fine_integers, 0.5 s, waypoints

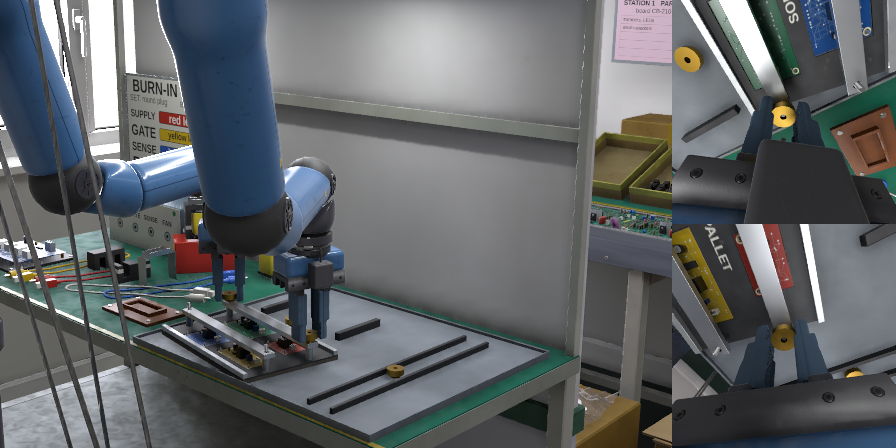R 469 37 58, 0 0 -100, 96 -27 0, 24. L 510 267 57, 0 0 -100, -74 67 0, 24. Base. Camera -534 -978 572, 70 67 -24, 69 -72 0
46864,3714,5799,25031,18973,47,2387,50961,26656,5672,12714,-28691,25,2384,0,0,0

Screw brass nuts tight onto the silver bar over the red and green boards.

46888,3628,5665,27120,15838,44,1706,50959,26701,5687,9118,-30057,27,1795,4,-19,-2
